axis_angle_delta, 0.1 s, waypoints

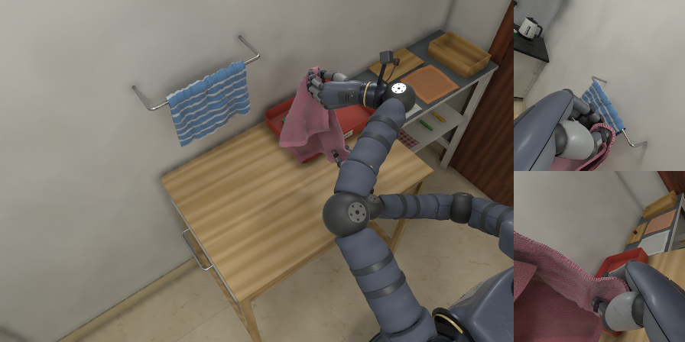R 664 10 1048, 93 31 -17, 32 -95 1, 0, tips 18 53 118, 25 62 126, 3 57 123, -13 55 122, -28 57 110. L 711 53 1362, 97 -10 -23, -10 -99 0, 0, tips 19 -48 121, 21 -59 126, 4 -52 123, -13 -50 122, -27 -52 109. Base. Camera 49 549 2099, 53 -24 -81, -50 -86 -8

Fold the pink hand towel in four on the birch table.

right position: 0.0 -0.5 0.1; rotation: -0.12 -0.12 0.99 6.6; thumb: 0.2 2.4 -1.5; index: -0.6 -2.7 -1.2; middle: 0.1 -0.7 -0.3; ring: 0.0 0.1 0.0; little: 0.0 0.0 0.0
left position: -0.2 0.3 -0.1; rotation: 0.51 0.28 -0.81 1.2; gripper: 0.0; thumb: 0.2 -3.1 -2.0; index: -0.2 2.6 -1.2; middle: 0.1 0.8 -0.4; ring: 0.0 0.0 0.0; little: 0.0 0.0 0.0
base: 0.0 0.0 0.0
